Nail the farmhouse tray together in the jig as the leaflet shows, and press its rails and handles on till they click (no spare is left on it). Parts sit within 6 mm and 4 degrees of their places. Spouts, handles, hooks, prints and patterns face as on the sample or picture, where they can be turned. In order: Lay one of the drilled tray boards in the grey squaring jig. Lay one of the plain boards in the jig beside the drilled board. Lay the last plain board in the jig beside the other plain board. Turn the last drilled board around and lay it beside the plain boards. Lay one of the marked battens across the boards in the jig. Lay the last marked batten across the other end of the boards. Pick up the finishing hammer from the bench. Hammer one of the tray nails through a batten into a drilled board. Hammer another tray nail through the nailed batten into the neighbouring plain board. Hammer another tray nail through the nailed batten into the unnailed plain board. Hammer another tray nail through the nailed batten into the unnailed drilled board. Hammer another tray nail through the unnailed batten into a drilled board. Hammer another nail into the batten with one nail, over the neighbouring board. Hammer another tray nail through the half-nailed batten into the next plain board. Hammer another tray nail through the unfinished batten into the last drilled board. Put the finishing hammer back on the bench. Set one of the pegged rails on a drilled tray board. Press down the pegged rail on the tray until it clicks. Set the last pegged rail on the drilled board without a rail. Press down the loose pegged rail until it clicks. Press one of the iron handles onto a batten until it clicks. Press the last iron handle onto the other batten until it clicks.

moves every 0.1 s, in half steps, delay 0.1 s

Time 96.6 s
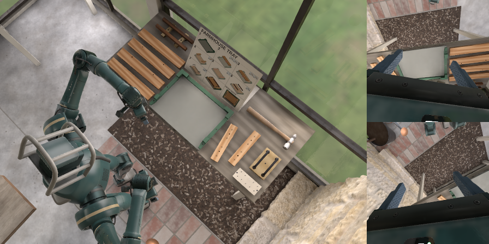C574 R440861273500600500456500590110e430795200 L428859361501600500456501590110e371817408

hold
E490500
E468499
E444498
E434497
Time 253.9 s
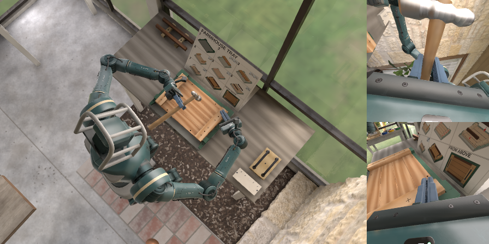C574 R527921381461528588591499541002e503909272 L478885373550484415466406497023e379883436

R500536497 L605486467498480496500e581516479
R500538497 L603488467500482497500
R500542497 L589490472498484499500
R500544497 L568490479498488499500
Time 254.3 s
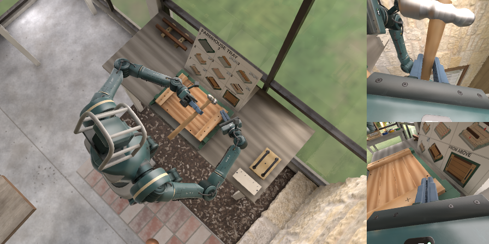C574 R527921381461528588591499541002e503909273 L500882365561482423465406494023e396888431

R500546497 L540494490498492499500
R500546497
hold
hold
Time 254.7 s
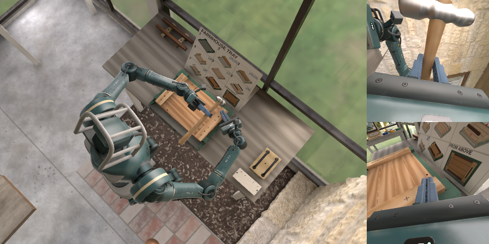C574 R527923381461527588591499541001e503909273 L509881362566481427466406493023e403890427

R500538497
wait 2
L503500502501500498500
R500528497493500500500
R500512500496500499500
R500504500498500499512
R500502500
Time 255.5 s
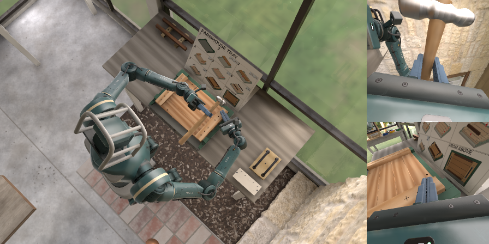C574 R527923381461527588591499541001e503910273 L509881363566481427465406493023e403890427

hold
hold
hold
hold
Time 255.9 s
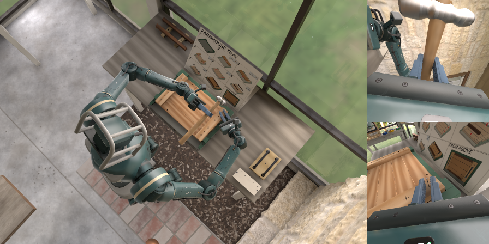C574 R527923381461528588591499541013e503910273 L510881363566481427466406493023e403889428

R507480480 L498510499500500503500
R517462458500504500500 L504542498500500513500
R522466434499512502500 L522656497497498550500
R524480418499522502500 L534728498495496576500
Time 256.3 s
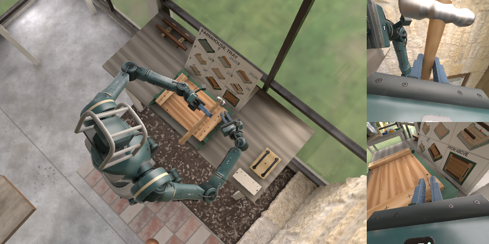C574 R529919376462528588592499540013e504908268 L510885363567484427470405493023e403889428

R526494406499528502500 L506554502501498516500
R522500404500532500500 L476354499507500448500
R520504404498532499500 L492470501503500490500e495492506
R522506404497534500500 L520658500496500552500e536496485
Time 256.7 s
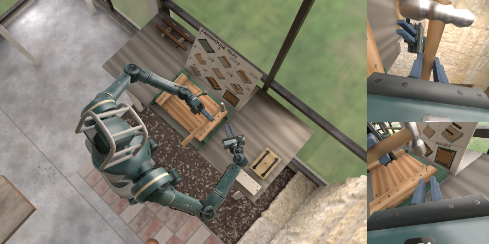C574 R534917357480529594598500521013e499907245 L511896363569492428482402494023e404891426

R527510405499534502500 L509546502496500512500
R524508402499534502500 L478350499505500446500
R519504402497534500500e451456418 L490466503502500491500
R519506402497532500500 L520654500497498553500
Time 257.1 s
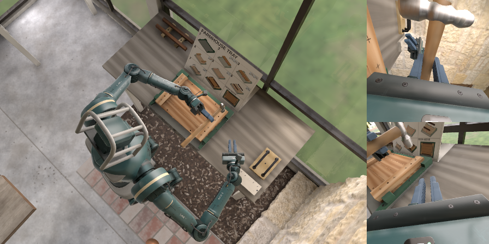C574 R539918338502530595600501498013e491899223 L513903363570496428489401495023e404891426

R526512402497532500500 L509548502498500513500
R525510401497534500500 L477350500505500446500
R520512400497532500500 L490464503501500488500e492494507
R524518405497526500500 L520656500496498552500e535498484
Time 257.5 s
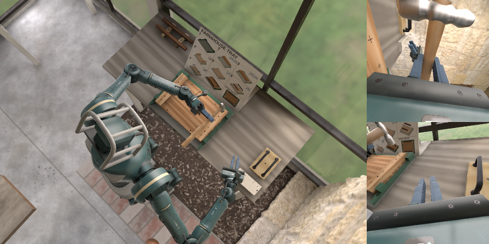C574 R544920314528533590595501470013e479889209 L511897363569492428482402494023e404891426

R530532425499518502500 L510548500498500513500e506506495
R523532447500508500500 L476326499507500438500e468500516
R509518472 L469322501506502442500
L484430501504500475500
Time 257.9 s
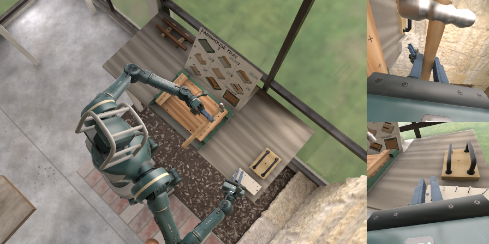C574 R549925298540533585590501457013e468893205 L511896363569490428480402494023e404891426

hold
hold
L500496497
hold
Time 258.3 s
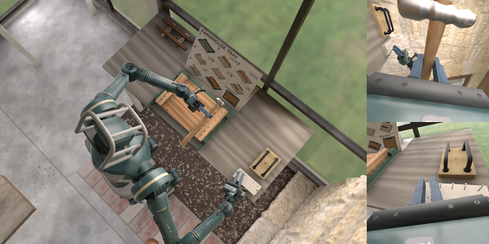C574 R550925297540533585590500457013e468894206 L509888363568484428470405493023e402891427

R502502501
R504512508503502500500
R508524513504502498500
R506530512504500498500
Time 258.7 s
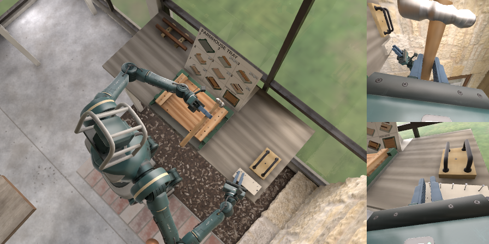C574 R550926297541533585590501457013e468895206 L509888362568484428470405493023e403891427

R504526508
R499516504
R499506502
hold
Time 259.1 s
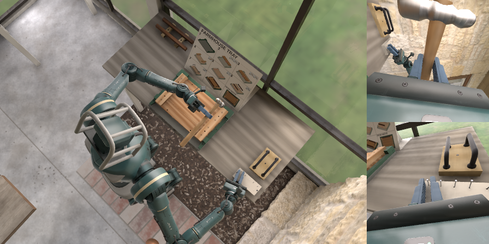C574 R551932299541531586590501457013e467901210 L509888362568484428470405493023e403891427

R501498498500500500487
hold
hold
hold
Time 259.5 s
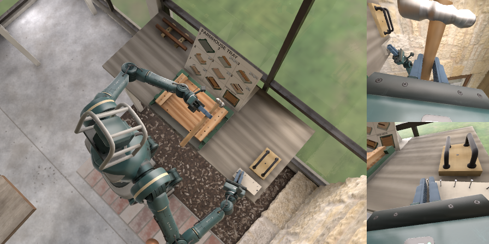C574 R551932299541531586590501457007e467901210 L509888363568484428470405493023e403891427

hold
hold
R500486500 L502494501503504500500
R500468500 L505514504503508510500
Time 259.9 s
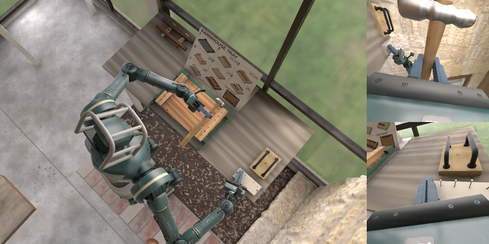C574 R551931299541531586590501457002e467900210 L509888363567485428471405493023e403891427

R500448500 L523628502498504549500
R496436505500498500500 L534724501495498576500
R487444530500488500500 L509566502498498519500
R475460556500474500500 L477348500505500446500
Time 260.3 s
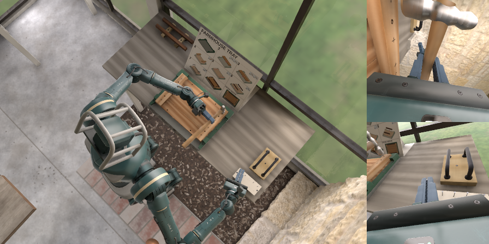C574 R550920301540531586591501458002e470893206 L514914362567505426502400495024e409889425

R467478570500468500500 L488436503502500481500e488488513
R465492573500466500500 L520650500497500550500e539496482
R468502576500466500500 L514582501498500523500
R468500576500466500500 L478352499505500446500
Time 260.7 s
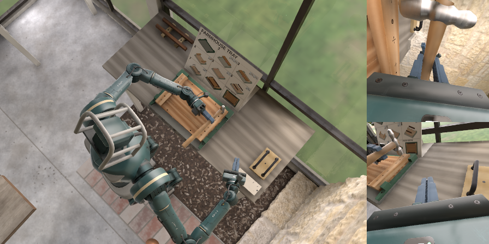C574 R544916314521531593598500478002e480891210 L513913363567504426502400496023e409889425

R462496574498466499500 L482418501502500474500
R461496571498466499500 L517638500497500548500
R469502571499466502500 L519608502495500534500
R469500571499466502500 L483372500504500455500e472494517
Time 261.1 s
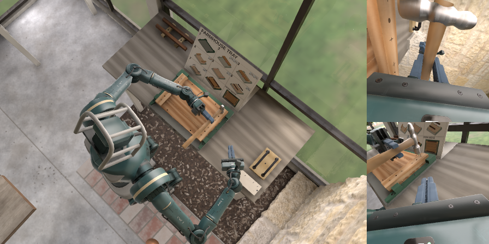C574 R535916332494532594600500507002e490896220 L514915363566505425503400496024e408890425

R464494571498466499500 L477390500504500465500e476484519
R463494569501468498500 L511604498499500534500
R473502562500470500500 L523640502495498544500
R480502550500476500500 L490420500502500471500
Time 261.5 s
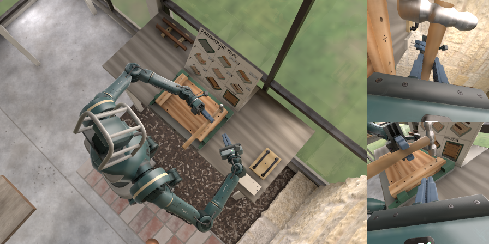C574 R528915347470532590595500532002e498902236 L513915363567504426502400496023e408889425

R482494534500484500500 L466306502507502435500
R488496516 L474366498507502455500
L494468498
R501502498500500500500
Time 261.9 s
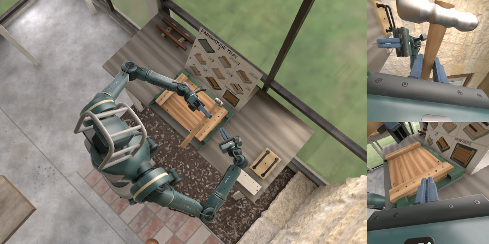C574 R525915353461532586591500541002e501904246 L509888363566487426472404492022e404889428

L500498500500502497500
hold
L500500500
L501500498502502501500
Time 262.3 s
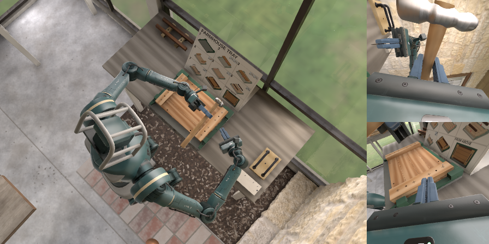C574 R525915353461532586591500541002e501904246 L510888363565486425472404493022e404889427

R500500500 L501500498503506502500
L503500500503510502500
L504500501504510505500
L512554501502506521500e521482498
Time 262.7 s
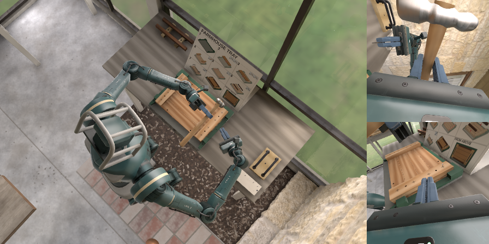C574 R525915353461532586591500541002e501904246 L510889363561489422474404494022e406887428

L527664501498502556500
L532712501494498571500
L504540501500498513500
L473344502507500448500
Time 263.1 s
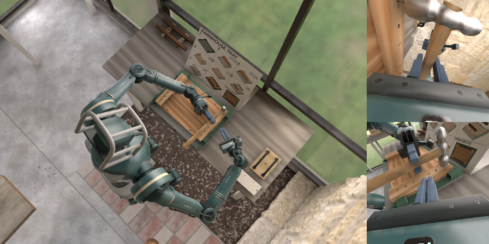C574 R525915353461533586591500541002e501905246 L515915363560506420506400497025e414887423

L480386503502500464500
L513590500497498533500e524502485
L527678501495498559500e547512468
L502494501500500497500
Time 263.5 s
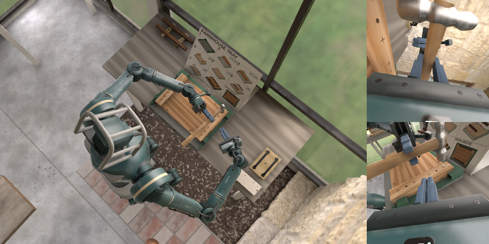C574 R525915353461532586591500541002e501905246 L514914363560506421505400496023e411886425

L470336503505500446500
L485416504501500476500
L518632499497500548500
L524656501494498551500
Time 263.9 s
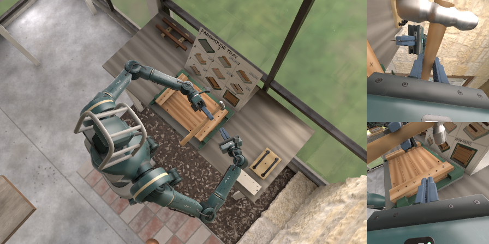C574 R525915353461532586591499541002e501905246 L512904363561501421493400494023e409885427

L493450500499500482500e487494510
L469334504504500445500
L492448501501500486500
L523656500496498555500
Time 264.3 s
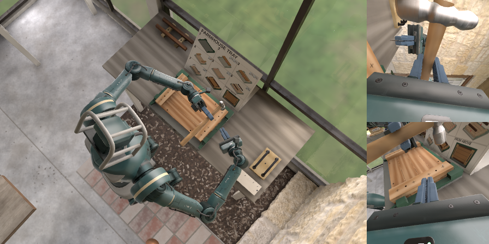C574 R525915353461532586591500541002e501905246 L511896363560494420483402494023e409885427

L523638500495498546500
L490422500503500472500
L469332504504500445500e458474536
L494468501500500493500
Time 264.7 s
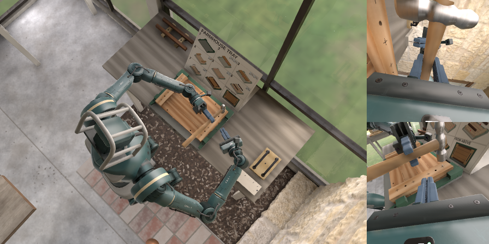C574 R525915353461532586591500541002e501905246 L512903363561498420490401494023e411888425

L526670499497500558500
L519620502495500539500
L487400500503500467500
L469334501503500447500
